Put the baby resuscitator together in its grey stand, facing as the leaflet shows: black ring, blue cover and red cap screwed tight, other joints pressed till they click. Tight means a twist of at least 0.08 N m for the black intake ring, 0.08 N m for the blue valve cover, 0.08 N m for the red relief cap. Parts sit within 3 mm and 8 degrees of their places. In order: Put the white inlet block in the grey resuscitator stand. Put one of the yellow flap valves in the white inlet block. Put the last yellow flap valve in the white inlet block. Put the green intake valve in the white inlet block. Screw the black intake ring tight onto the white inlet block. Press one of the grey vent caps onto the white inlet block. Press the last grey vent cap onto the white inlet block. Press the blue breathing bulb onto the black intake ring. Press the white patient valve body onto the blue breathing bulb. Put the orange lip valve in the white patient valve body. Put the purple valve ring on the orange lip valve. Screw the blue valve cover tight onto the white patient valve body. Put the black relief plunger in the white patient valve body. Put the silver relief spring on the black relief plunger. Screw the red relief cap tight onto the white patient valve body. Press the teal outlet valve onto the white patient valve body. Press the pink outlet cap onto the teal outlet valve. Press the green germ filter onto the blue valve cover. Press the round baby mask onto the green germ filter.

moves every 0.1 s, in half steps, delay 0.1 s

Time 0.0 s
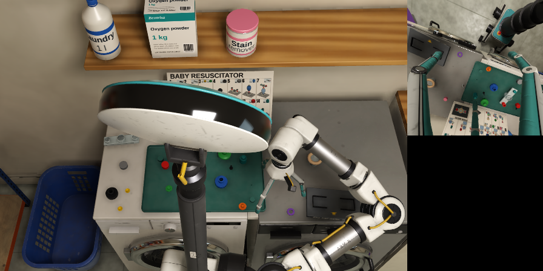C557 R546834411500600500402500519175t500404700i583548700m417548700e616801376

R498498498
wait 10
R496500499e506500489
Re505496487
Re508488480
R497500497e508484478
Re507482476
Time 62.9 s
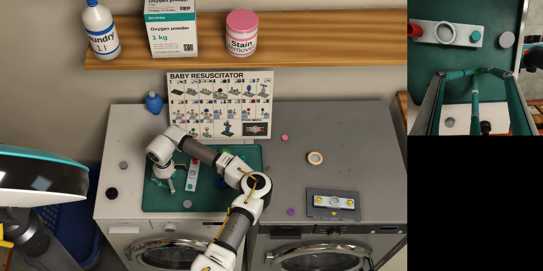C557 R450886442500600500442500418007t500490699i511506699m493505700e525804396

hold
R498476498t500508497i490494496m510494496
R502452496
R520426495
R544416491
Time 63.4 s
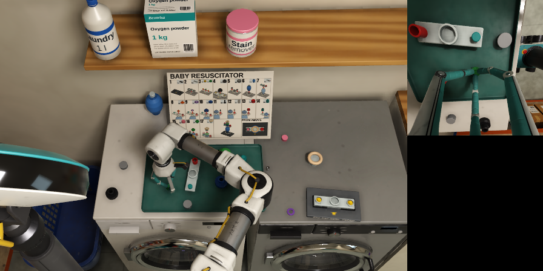C557 R450881442500600501442500418007t500491699i510506699m493505699e526802396

R581432487
R611458481
R635480479
R645488479
R651490476e588490410
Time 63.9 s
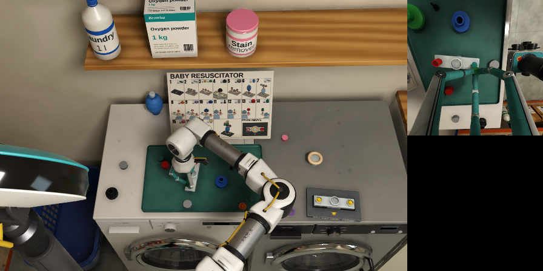C557 R472870439500600501442501418007t500491699i510506699m493505699e540796386

R651492476498500498500e582488407
R651490476e576488403
R651490476e566490406
R651490476
R651490476
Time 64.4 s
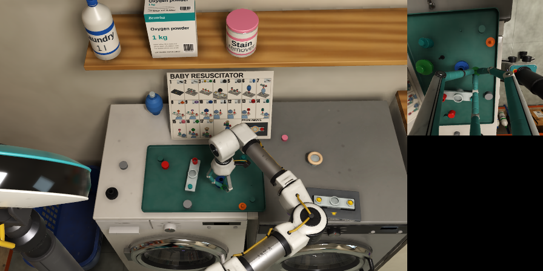C557 R507869434500600500442500418007t500491699i510506699m493505699e559794365

R649490477
R651490476
R651490476
R651488476
R651488476
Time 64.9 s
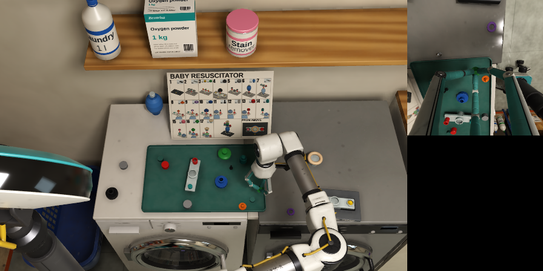C557 R541867429500600500442500418007t500491699i510506699m493505699e568793346

R651490476
R651490478
R651490478t500507498i489494496m509493496
R651488478
R649490477e502492494
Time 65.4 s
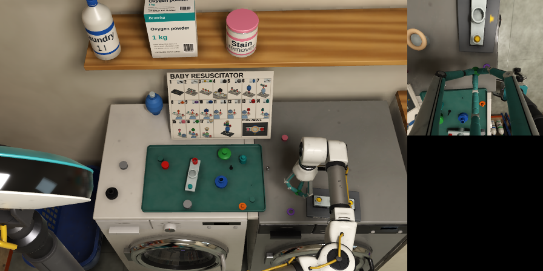C557 R576865425500600500442499418007t500491699i510506699m493504699e571792336

R639492477
R623498480
R595520484
R567540490
R538546492
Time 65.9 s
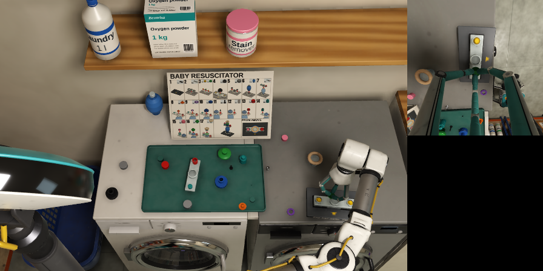C557 R604867420499600500442499418006t500491699i510506699m493504699e571791336

R516540495
R500522498
R496508498
hold
hold
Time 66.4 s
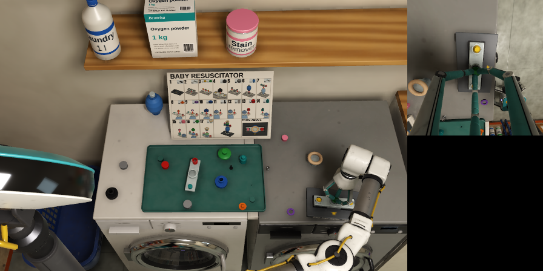C557 R608874420500600500442500418006t500491699i510506699m493504699e571794338

hold
hold
hold
R496494498
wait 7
Ri490493495m510495496
hold
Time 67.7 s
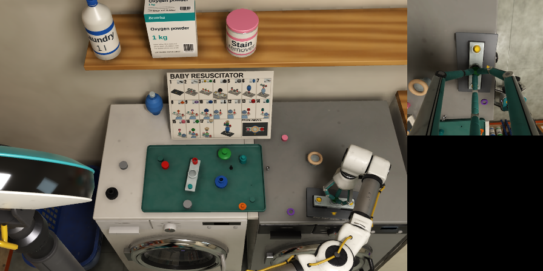C557 R607874420500600500442500418006t500491699i510506699m493504699e571793338

R496502498
R496508498
R498512498
R498510498500498500500
R498506496502480500500
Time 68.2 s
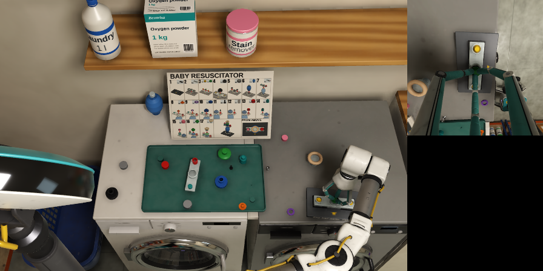C557 R607875420500600500442500418006t500491699i510506699m493504699e571794338

R496502496502456500500
R496500496500440500500
R496498498500434500500
R494498498500434500500
R494498496500432500500i490494496m509494496
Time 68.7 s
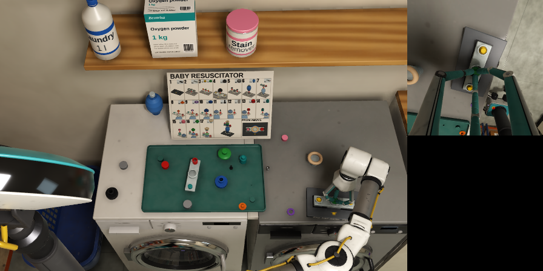C557 R607877420500600500470500404006t500491699i510506698m493504699e571794338

R496498494500432500500
R497498492500432500500t500506498i492495497m507495497
R498498494500434500500t500505499i494496498m506496498
R500498496500434500500
R498498498500434500500
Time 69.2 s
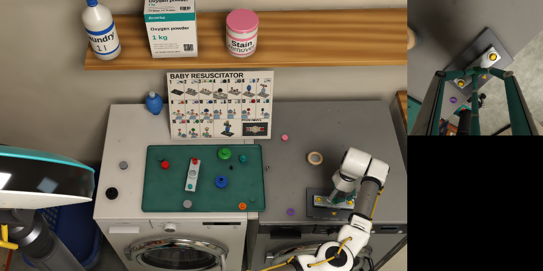C557 R607877420500600500522500403007t500490699i510506699m492504699e571795337

R496500498500434500500t500506498
R496498498500454500500
R496498496502476500500
Ri493496497m507496497
Ri492496497
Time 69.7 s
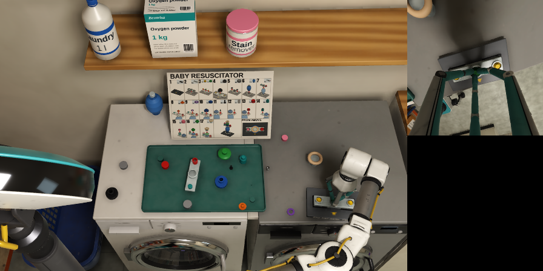C557 R607877420500600500559500419007t500491699i510506699m492504700e571795337

R498496498500500500500
hold
hold
Rt500505498i494496498m506496498
Rt500502499i498499499m502499499
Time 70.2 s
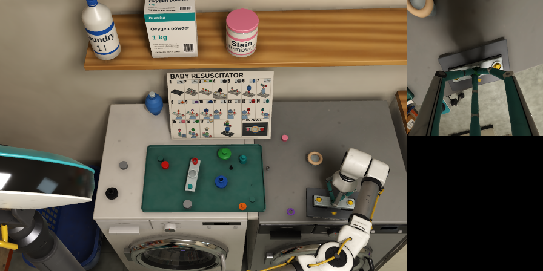C557 R607877420500600500560500420006t500491699i510506699m492504700e571795337

Rt500499500i501500500m499500500
Rt500499500i501501500m499501500
Rt500498500i501501500m499501500
R496496498t500497500i502501500m498501500
Rt500493500i504502500m494503500
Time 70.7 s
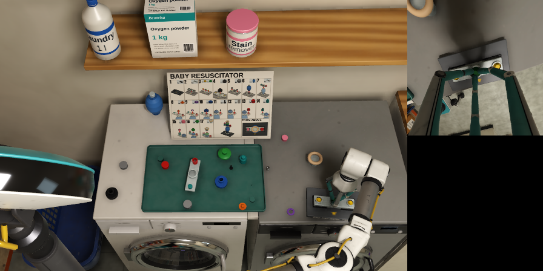C557 R607877419500600500560500420010t500490699i511507699m491505700e571795337

Rt500490501i506503500m492505500
Rt500489501i504502500m491505500
Rt500496501m492504501
Rt500501500
Ri501500501m501500500
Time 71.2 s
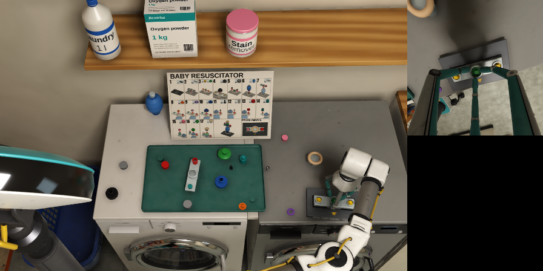C557 R607877420500600500560500420028t500478700i517510699m482510699e571795337

Rm502499500
Rt500501500
Rm501499500
hold
R498496496i502501501
R496478496
R492458499500498500500t500498500i504502501m499501500
R466438502500494500500t500492500i507504500m494504500
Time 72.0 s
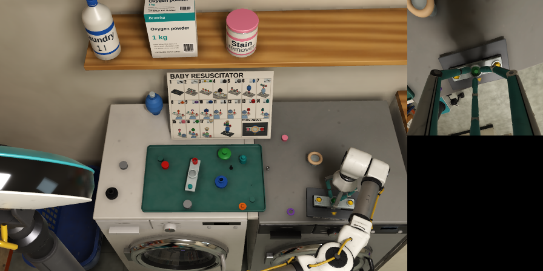C557 R607876419500600500560500420026t500481700i518510700m483510700e571795337

R436434504500488500500i505503500m493504500
R402450506500482500500
R376472508500476500500
R358490509498472500500e502496496
R348496510498470500500e500494504
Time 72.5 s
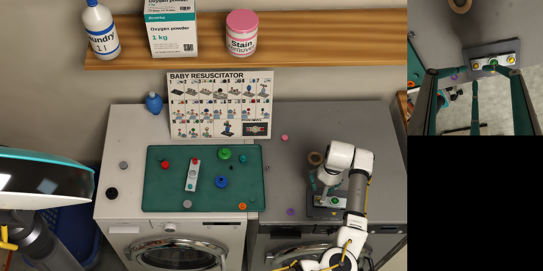C557 R589866421501600501569500428041t500473700i524513700m476514700e572792333

R344498512498470502500
R342500512500470502500
R344500512500470502500
R344500510500470502500
R344498510498470502500
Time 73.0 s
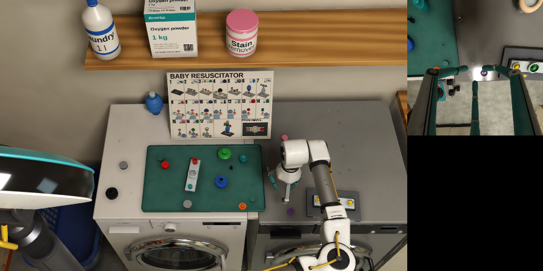C557 R555866424501600500584499446041t500473700i524513700m476514700e571792336

R344498512498470502500
R346498512500470502500e476502568
R346500512500470502500
R346498510500470502500
R344498512500470500500
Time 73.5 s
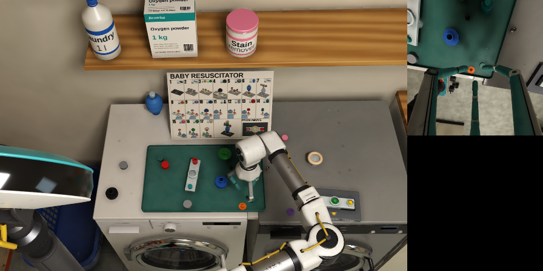C557 R521866428500600500594500467041t500473700i524513700m476514700e567793350

R344500512500470500500
R344500512500470500500e444504592
R346498512500470502500e436502592
R346498512500470502500
R346500510500470502500
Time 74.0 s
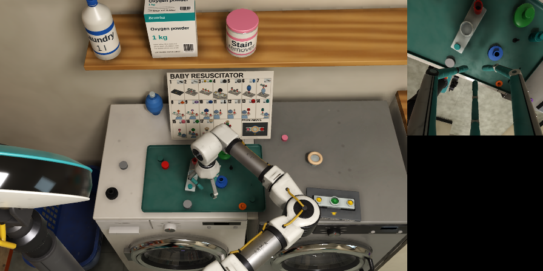C557 R486867431500600500599500490041t500473700i524513700m476514700e555794371

R344500510500470500500
R344498512500470500500
R344498512500470500500
R346500512500470502500
R346500510502470502500e386500565
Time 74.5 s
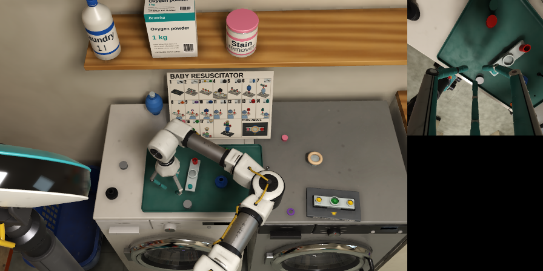C557 R452867434501600499599500513041t500473700i524513700m476514700e532795392

R346500510502470502500
R346498512502470500500
R346500512500470500500
R346500512502470500500
R356502509502472502500
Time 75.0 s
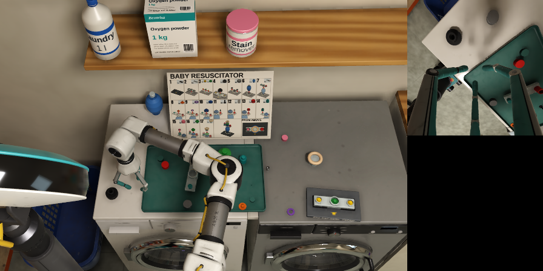C557 R418868437501600499593500536041t500473700i524513700m476514700e503795406

R370506508502476502500
R400524506502482502500
R428544505502486502500
R460552501
R482544499
